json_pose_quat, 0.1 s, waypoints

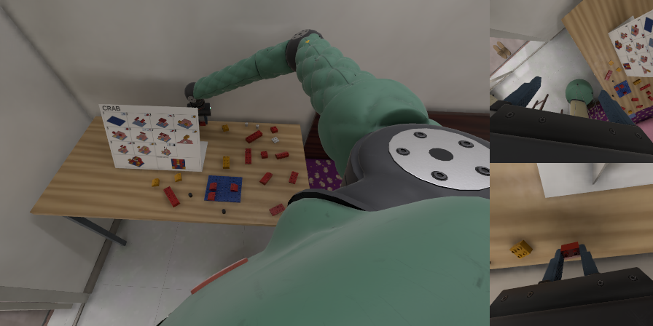R 891 -384 781, 13 -9 -99, 58 82 0, 30. L 734 324 1314, 0 0 -100, 0 -100 0, 110. Head -39 54. Camera 124 -45 1551, 44 -37 -82, -63 -78 1
{"right": {"position": [0.891, -0.384, 0.781], "rotation": [0.074, 0.301, 0.951, -0.022], "gripper": 0.030}, "left": {"position": [0.734, 0.324, 1.314], "rotation": [0.000, -1.000, 0.000, 0.001], "gripper": 0.110}, "head": [-0.683, 0.949]}

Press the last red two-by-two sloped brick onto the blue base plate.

{"right": {"position": [0.861, -0.404, 0.826], "rotation": [0.070, 0.344, 0.936, -0.025], "gripper": 0.000}, "left": {"position": [0.733, 0.325, 1.314]}, "head": [-0.666, 0.947]}
